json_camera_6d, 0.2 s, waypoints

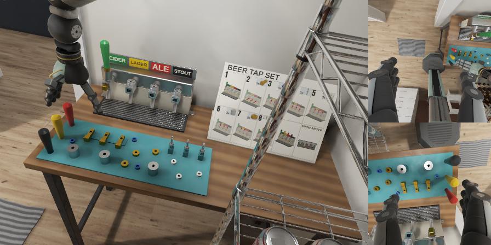R -332 -58 751, -17 76 63, -97 -25 4, 126, tips 0 -75 145, 23 74 147, 0 74 147, -23 74 147. L -584 -461 607, -12 74 66, 98 21 -5, 126, tips 0 76 145, 23 -74 147, 0 -74 147, -23 -74 147. Base. Camera 671, 12 -74 -66
{"right": {"position": [-0.332, -0.058, 0.751], "rotation": [-0.183, 0.603, -0.776, -0.969, -0.246, 0.038], "gripper": 0.126, "thumb": [0.000, -0.075, 0.145], "index": [0.023, 0.074, 0.147], "middle": [0.000, 0.074, 0.147], "ring": [-0.023, 0.074, 0.147]}, "left": {"position": [-0.584, -0.461, 0.607], "rotation": [0.173, -0.635, 0.753, 0.977, 0.207, -0.050], "gripper": 0.126, "thumb": [0.000, 0.076, 0.145], "index": [0.023, -0.074, 0.147], "middle": [0.000, -0.074, 0.147], "ring": [-0.023, -0.074, 0.147]}, "base": [0.000, 0.000, 0.000]}

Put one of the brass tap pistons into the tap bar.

{"right": {"position": [-0.324, -0.061, 0.755], "rotation": [-0.170, 0.624, -0.763, -0.977, -0.207, 0.049], "gripper": 0.126, "thumb": [0.000, -0.075, 0.145], "index": [0.023, 0.074, 0.147], "middle": [0.000, 0.074, 0.147], "ring": [-0.023, 0.074, 0.147]}, "left": {"position": [-0.584, -0.461, 0.607], "rotation": [0.173, -0.636, 0.752, 0.977, 0.207, -0.051], "gripper": 0.126, "thumb": [0.000, 0.076, 0.145], "index": [0.023, -0.074, 0.147], "middle": [0.000, -0.074, 0.147], "ring": [-0.023, -0.074, 0.147]}, "base": [0.000, 0.000, 0.000]}
